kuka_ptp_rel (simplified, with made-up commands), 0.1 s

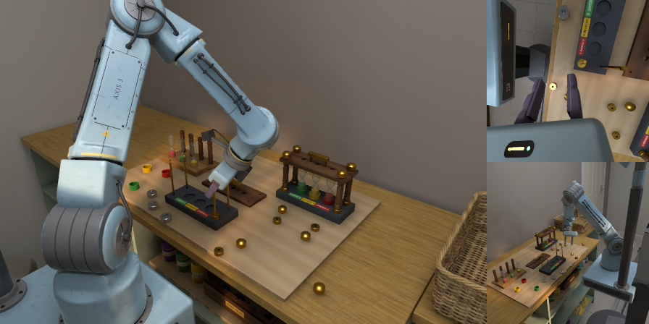R joints -36 36 -59 128 30 89 -17, 402 40 162, -18 51 -84, 94 34 0, 37. Torso joints 571. Base. Camera -135 -514 614, 67 59 -45, 65 -76 -1

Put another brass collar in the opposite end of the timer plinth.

PTP_REL {A1 3.16, A2 2.33, A3 1.82, A4 1.54, A5 2.09, A6 -1.63, A7 -3.88}
